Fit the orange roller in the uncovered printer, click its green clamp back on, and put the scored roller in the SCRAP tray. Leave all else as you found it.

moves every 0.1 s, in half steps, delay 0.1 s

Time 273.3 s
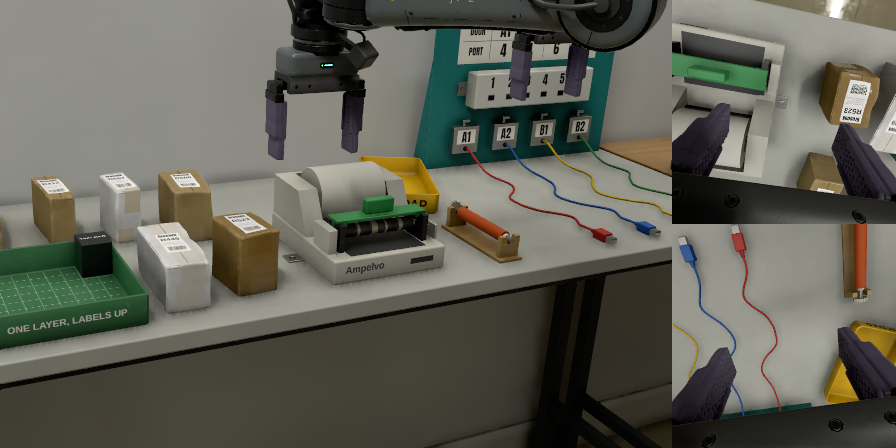C520 R581576601500600500411500454094e660519557 L495585540500600500411500454094e569526492

hold
B503503504
B509511515
B518521530
B527531543
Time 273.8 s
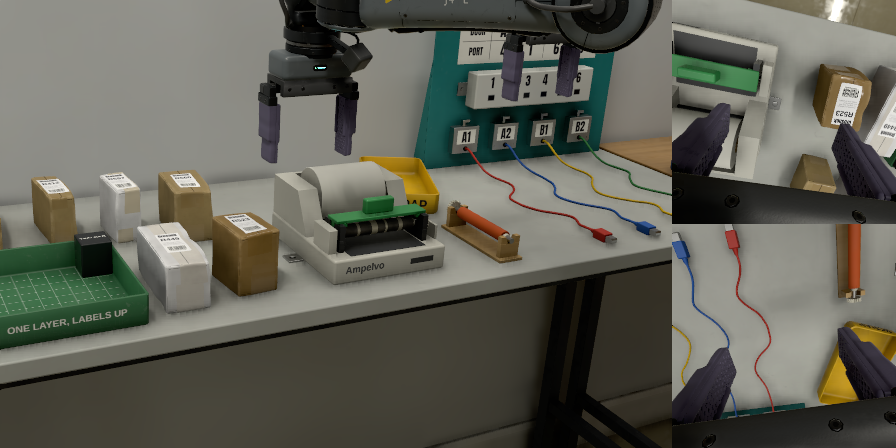C520 R575576600500600500413500451094e657519558 L491586536500600500413500451094e566526491

B533539554
B536544561
B538546564
B538546563
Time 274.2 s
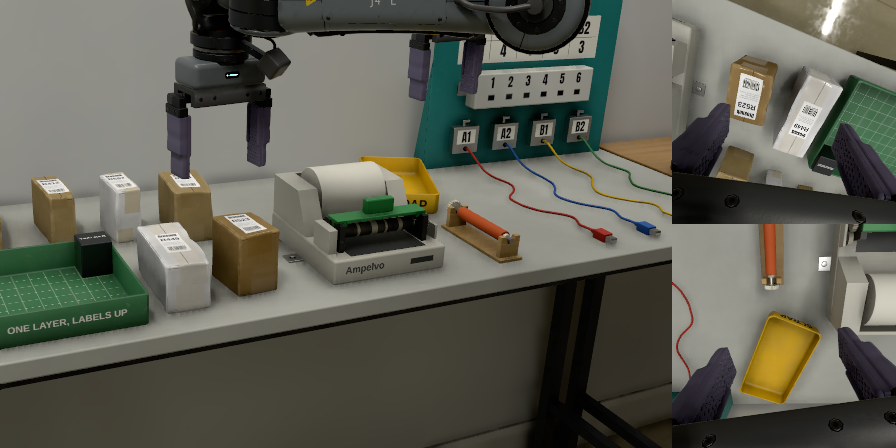C520 R536576591500600500422500437094e627519564 L464585514500600500422500437094e548526483

B535543560
B531537552
B524529541
B517520528
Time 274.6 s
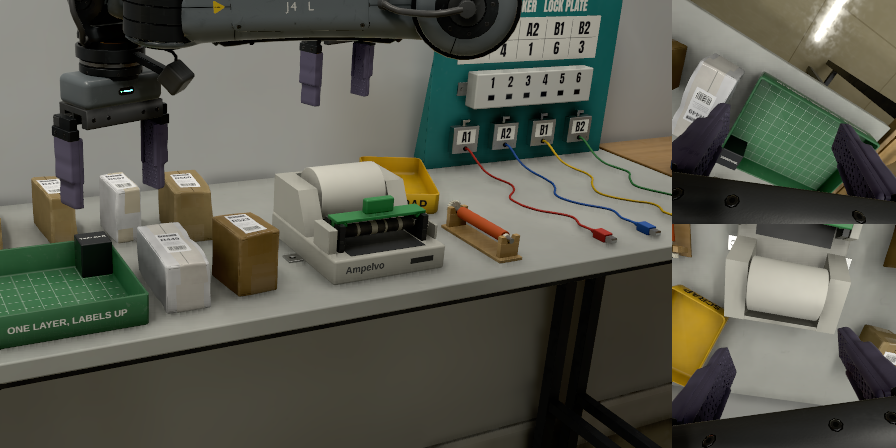C520 R498576576500600500434500425094e592519565 L440585487500600500434500425094e529526471

B508509514
hold
hold
hold
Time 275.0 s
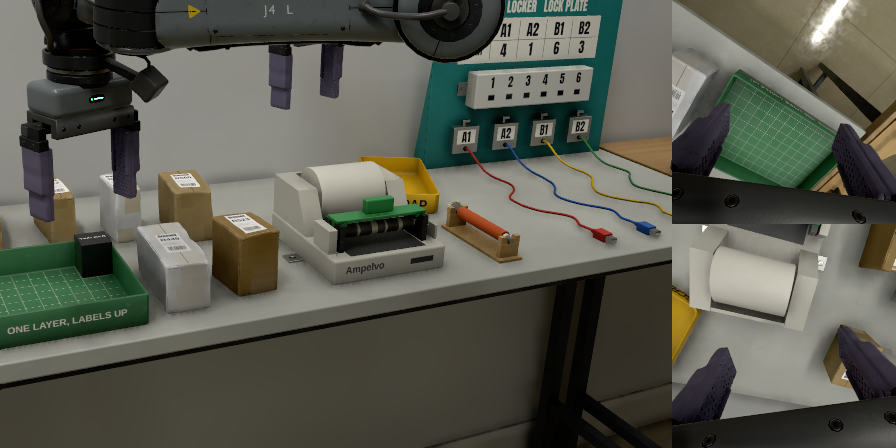C520 R492576572500600500437500422094e581519563 L437585481500600500437500422094e524526467

hold
hold
hold
hold
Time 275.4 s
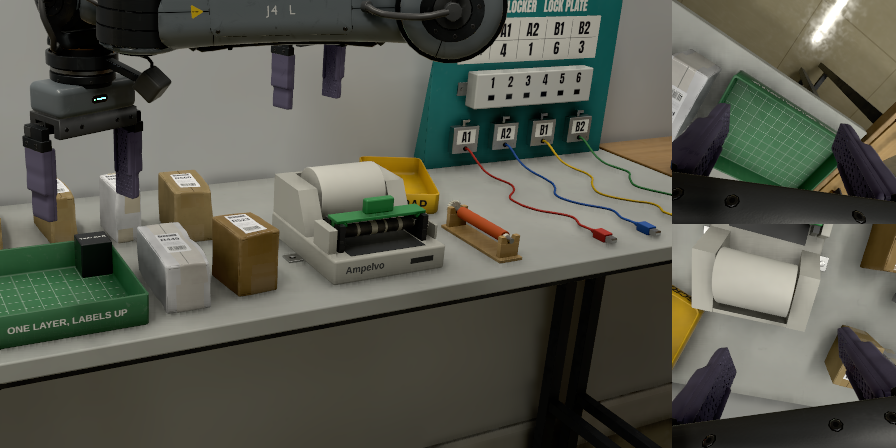C520 R492576572500600500437500422094e582519563 L437585481500600500437500422094e524526467

R509502505500494500460 L516500513500494500460
R520504513500486500460 L534502529500486500460
R537506522500478500460 L559504549500476500460
R546506529500470500500 L576502560500470500500
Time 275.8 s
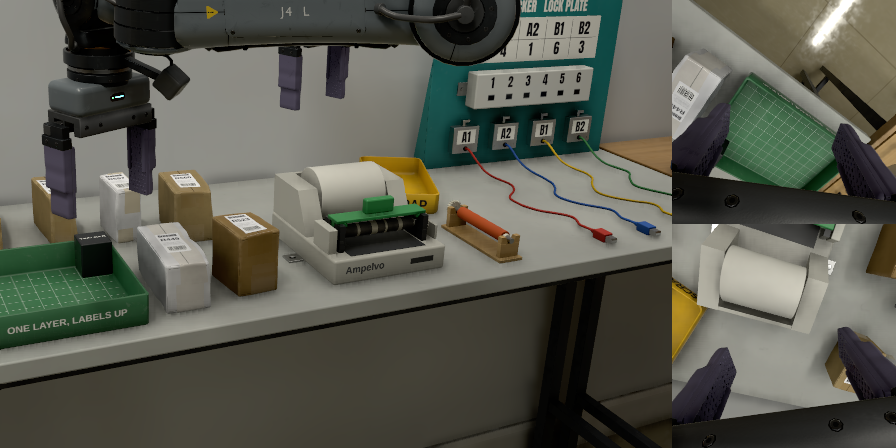C520 R495576574500600500443500418094e584520564 L442585485500600500443500418093e528526467

R552508530500466500500 L585504568500468500460
R552510532500466500460 L585504569500466500465
R552508532500466500500 L584504571500464500500
R552508532500464498500 L582504571500464500500
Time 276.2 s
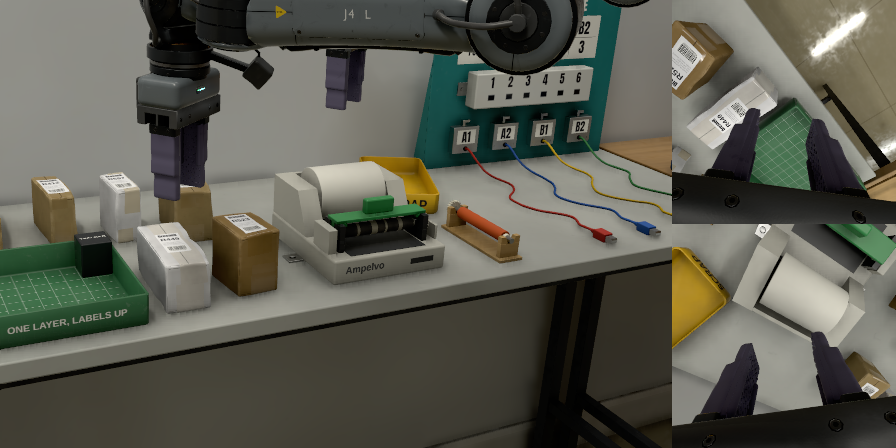C520 R506578580499600500466500406043e593524563 L461586500500600500466499406038e541527465

R552508532500464498500 L583502569502466498500
R550508532500466500500 L583502569502466498500
R552508532500466500500 L585504570500466500500
R552508532500464500500 L585504570500466500500
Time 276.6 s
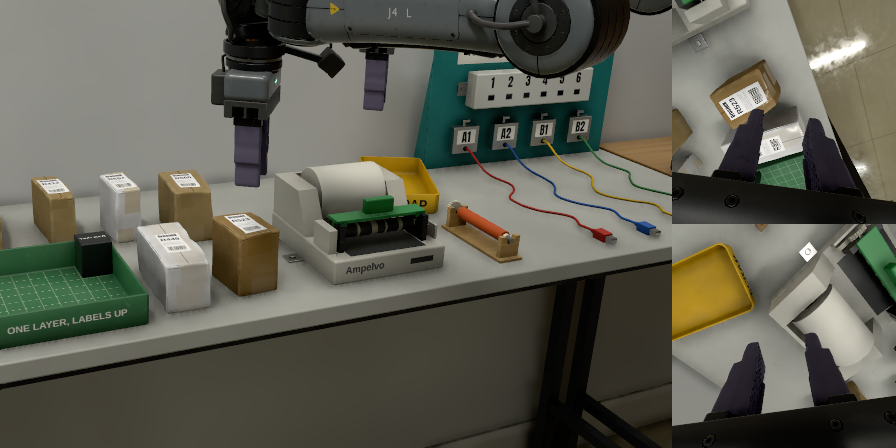C520 R517580588500600500493500400039e601526562 L480586516500600500493500400038e548527459

R552508532500464500500 L585504570500466500500
R552508532500466500500 L584502571502466500500
R552508532500466500500 L584502571502464498500
R550508532500466500500 L583502569500466498500
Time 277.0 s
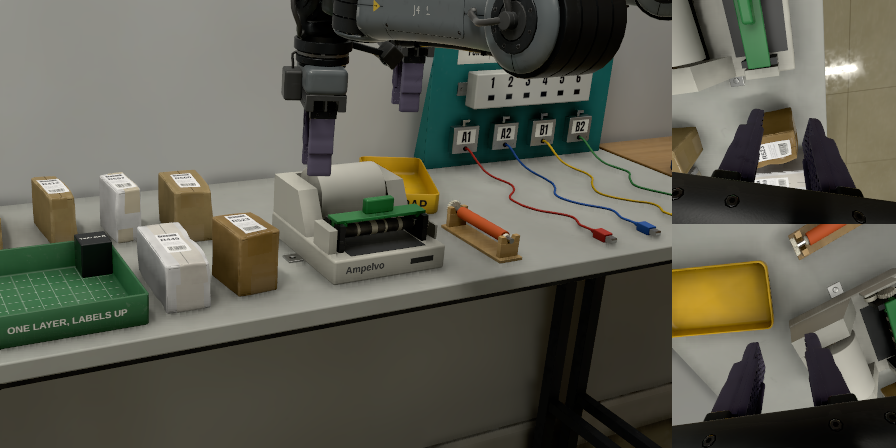C520 R529582595500600500520500402039e608527559 L498587532499600500519500402038e546527454

R546508529502468500500 L577502566500468500500
R540508526502472498500 L570502559500470500500
R532506519500480498500 L552502542500478498500
R519502511500488500500 L532500527502488498500
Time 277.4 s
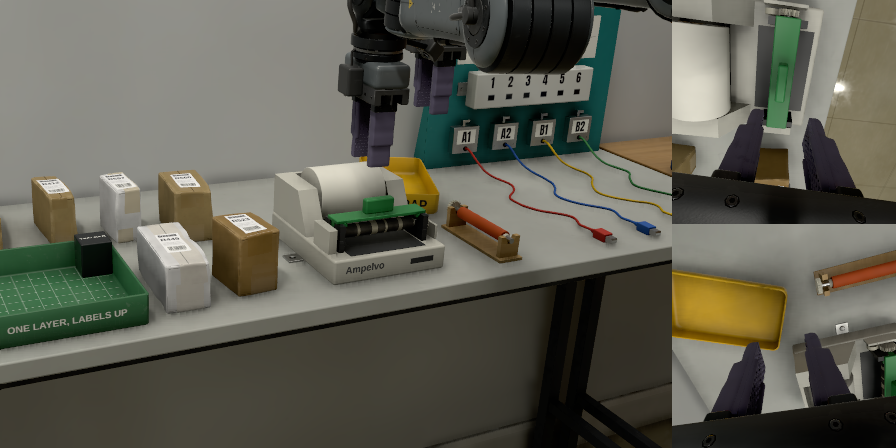C520 R539583601500600500542500409039e612527557 L515588545500600499542500409038e541527459

R506500503 L514500512502494500500
hold
L500500500
R500500500
hold
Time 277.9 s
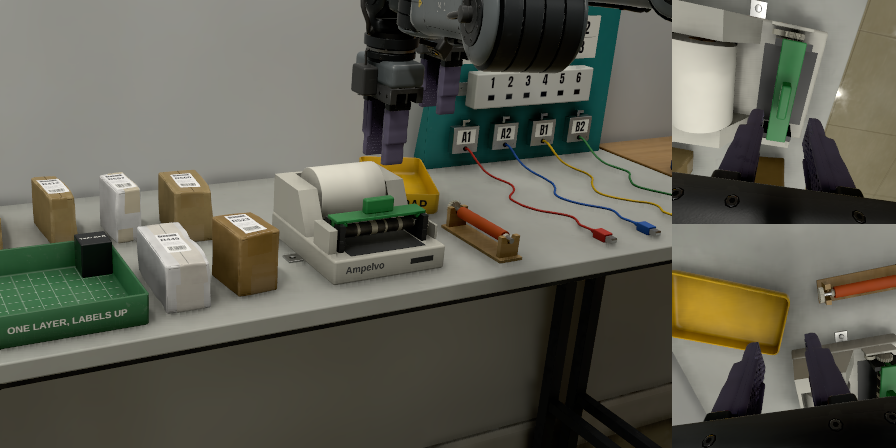C520 R541583602500600500545500411039e613527556 L518588548500600500546500411038e540527461

hold
R500504500 L500504500
R500518500e494518499 L500518500e502518500
R500534500e492536497 L500534500e500536500
R500542500e496544497 L500542500e500544500
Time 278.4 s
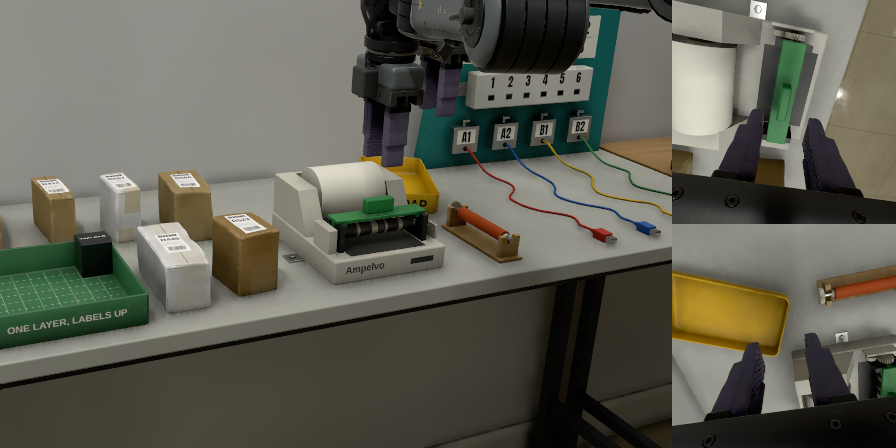C520 R541585602500600500545500411039e613528557 L518590548500600500546500411038e541529461

R500540500e498542498 L500540500e500542500
R500534500e499536496 L500534500e500536500
R500518500e499520496 L500518500e500520500
Re500506498
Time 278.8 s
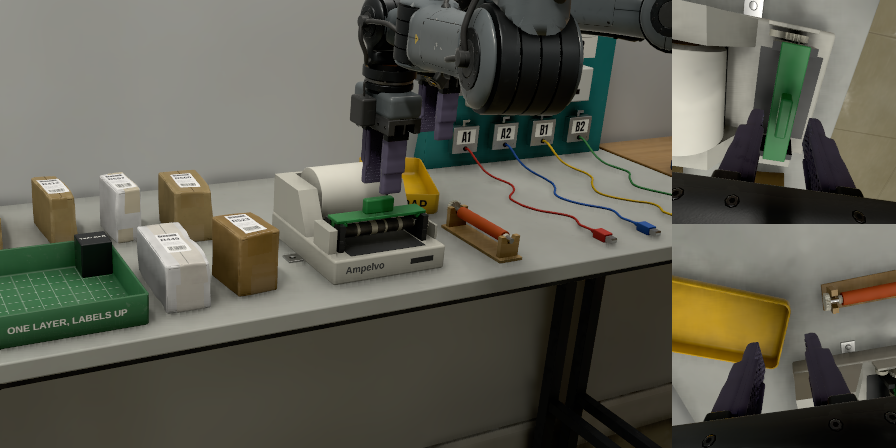C520 R541594602500600500545500411039e612538556 L518599548500600500546500411038e540538461

hold
hold
hold
L498516500
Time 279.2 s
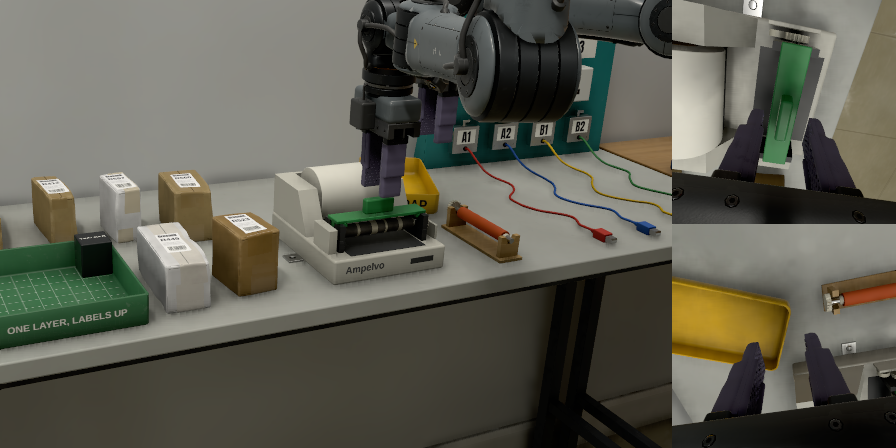C520 R541595602500600500545500411039e612538556 L518599548500600500546500411038e540539461

L498530500
L500532498
L500526498
L500514500
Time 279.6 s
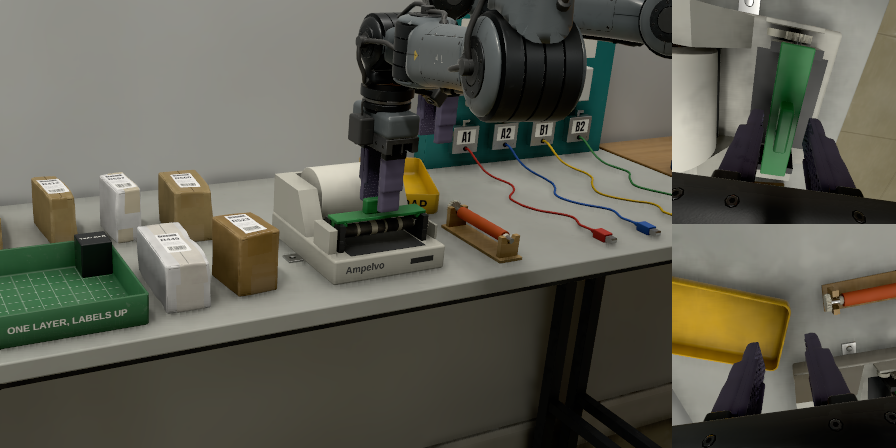C520 R541595602500600500545500411039e612538556 L518605548500600500546500411038e542539461

hold
hold
L500500500500500500462
hold
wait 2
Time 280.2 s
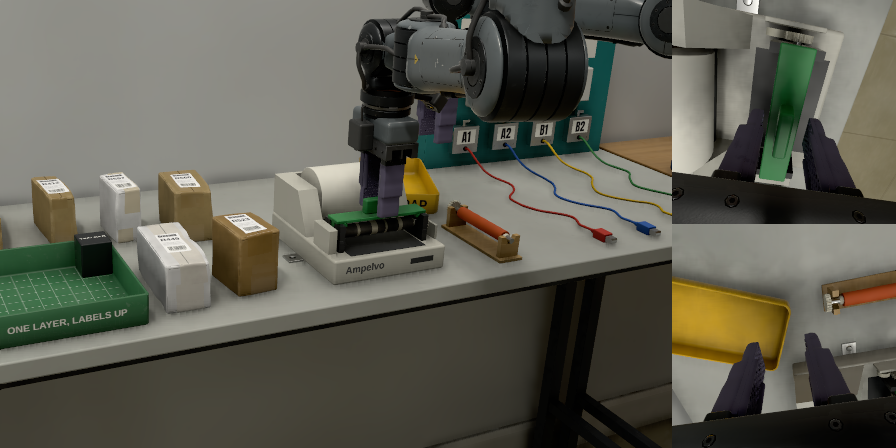C520 R541595602500600500545500411039e612538556 L518606548500600500546500411038e542539462

hold
hold
hold
hold
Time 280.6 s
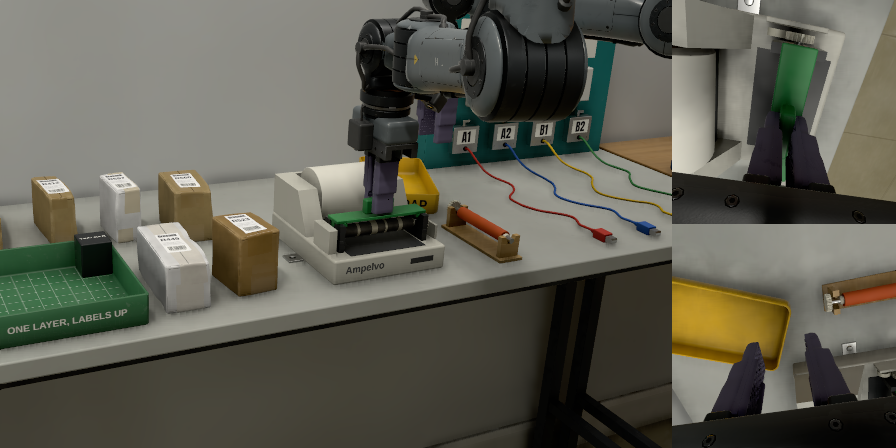C520 R541595602500600500545500411039e612538556 L517606548500600500546500411011e542539462

L500488500
L500472498
L496444497
R496500497 L487436494
R492500485 L459444480
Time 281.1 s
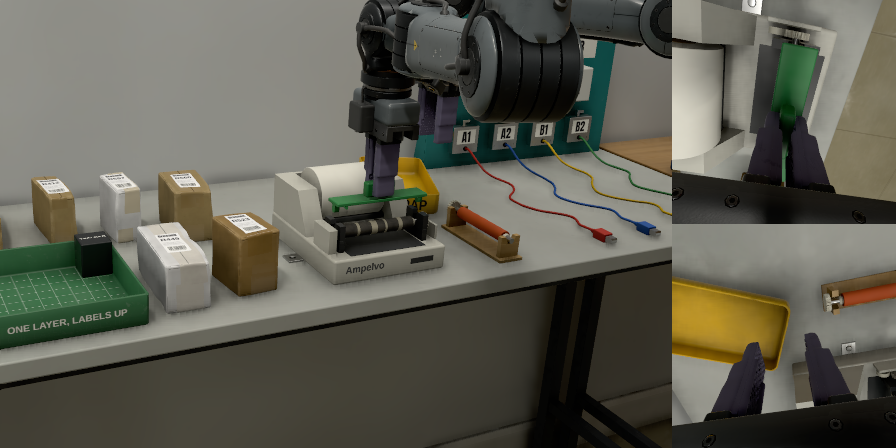C520 R541595602500600500545500411039e612538556 L517598547500600500546500411011e541539460

R485500463 L429460463
R473500435 L412480452
R462498415498498500500 L408494452
R460498405 L408500454
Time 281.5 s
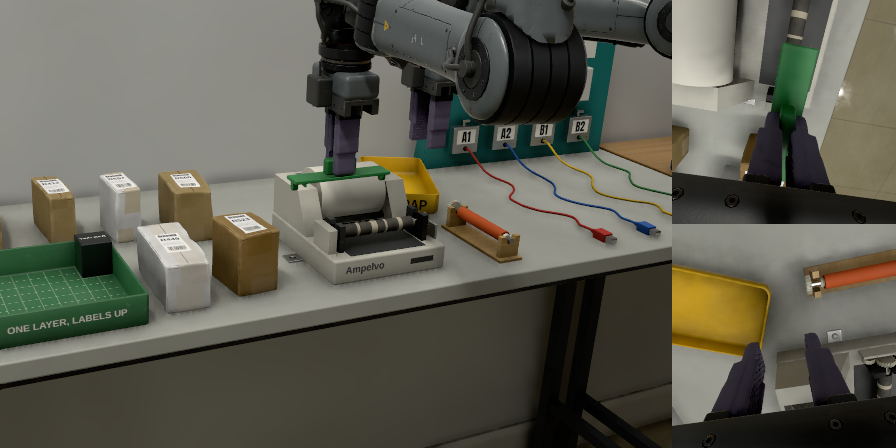C520 R536595591500600500545500411039e613538555 L501590539500600500546500411011e540538458

R458498403 L408502454
R458498403 L408500454
R458498403 L408500454
R458502403 L416500457
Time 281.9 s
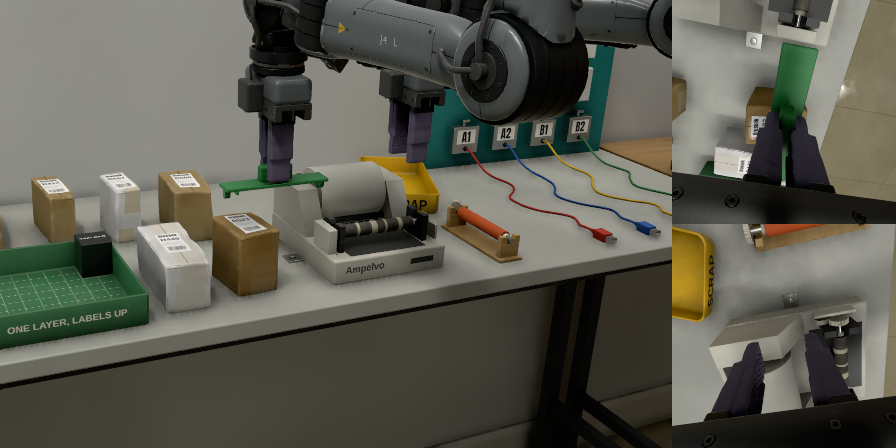C520 R527594570500600500546500411039e612538555 L481591529500600500546500411011e541539461

R460512405 L427500463
R466528420 L447500474
R475542441 L466498483
R487542468 L485500492
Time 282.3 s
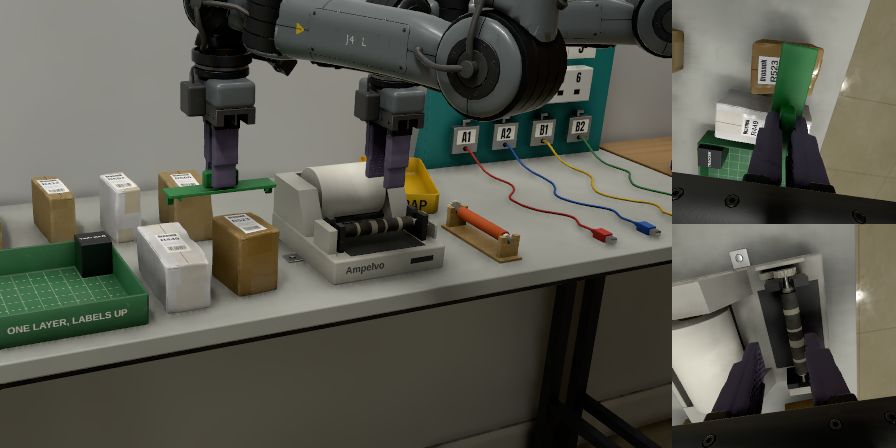C520 R519598550500600500546500411039e606538558 L466591521500600500546500411011e537539465

R496534487
R498518498 L500500500
R500506500
hold
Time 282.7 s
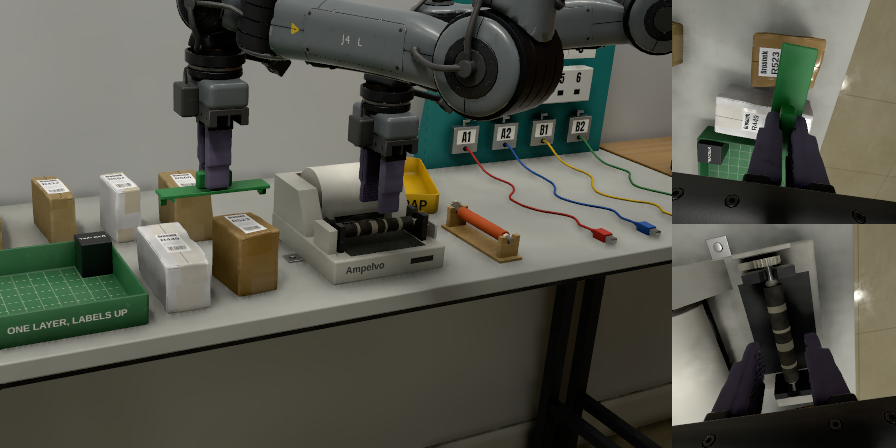C520 R517604548500600500546500411039e603537562 L465591521500600500546500411011e537539465

hold
R500510500500498500500
R500522500
R498534502
R500540502
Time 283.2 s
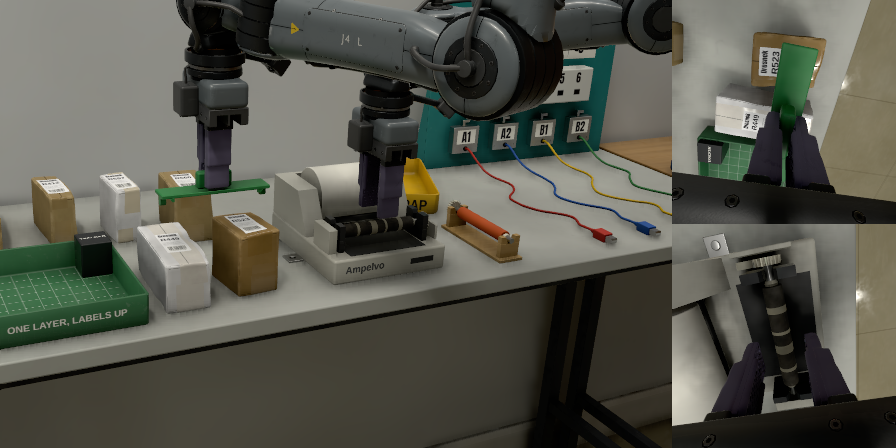C520 R517608548500600500547500412039e602537564 L465591521500600500546500411011e537539465

R502532502
R500520500
R500510500
hold
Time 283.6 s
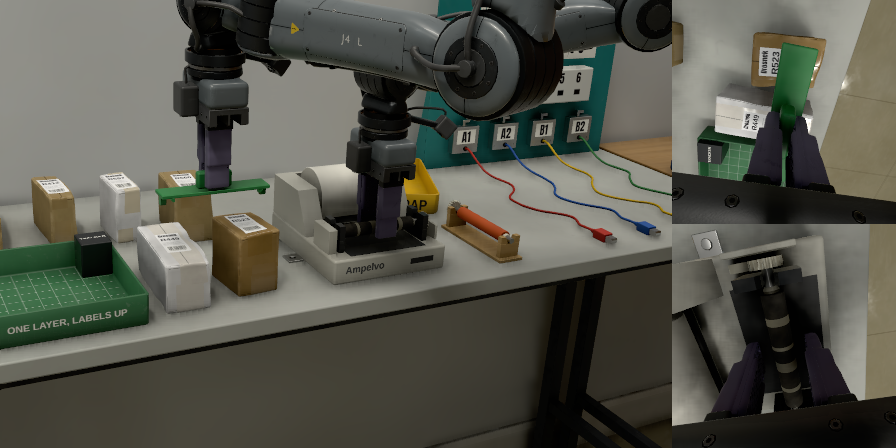C520 R517614548500600500547500412039e601537566 L465591521500600500546500411011e537539465

hold
R500500500500500500462
hold
hold
